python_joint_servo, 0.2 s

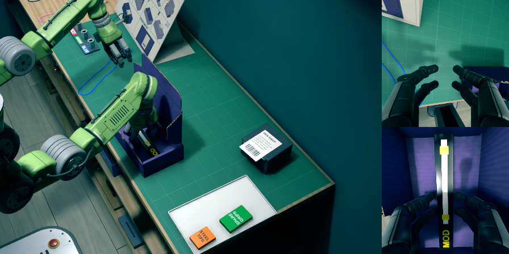R joints -19 0 62 42 52 -127 64, 526 -10 821, 0 12 -99, 100 3 0, 36, tips 19 -26 147, 18 26 146, -18 26 146, -18 -26 146. L joints 16 -1 86 25 64 -126 129, 587 260 936, 22 -28 -93, 6 -95 30, 27, tips 19 22 146, 18 -22 146, -18 -22 147, -18 22 147. Torso joints 662. Base. Camera 115 -1012 2033, 35 58 -73, 86 -51 0
right.servo_j([-0.339, 0.001, 1.084, 0.725, 0.900, -2.208, 1.120])
right.gripper.move(0.036)
right.move_thumb(0.019, -0.026, 0.147)
right.move_index(0.018, 0.026, 0.146)
right.move_middle(-0.018, 0.026, 0.146)
right.move_ring(-0.018, -0.026, 0.146)
left.servo_j([0.287, -0.015, 1.501, 0.432, 1.123, -2.196, 2.249])
left.gripper.move(0.027)
left.move_thumb(0.019, 0.022, 0.146)
left.move_index(0.018, -0.022, 0.146)
left.move_middle(-0.018, -0.022, 0.147)
left.move_ring(-0.018, 0.022, 0.147)
torso.move(0.662)
base.move(0.000, 0.000, 0.000)

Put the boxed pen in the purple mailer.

right.servo_j([-0.341, -0.009, 1.083, 0.743, 0.886, -2.194, 1.111])
right.gripper.move(0.037)
right.move_ring(-0.018, -0.027, 0.146)
left.gripper.move(0.028)
left.move_thumb(0.019, 0.023, 0.147)
left.move_index(0.018, -0.022, 0.147)
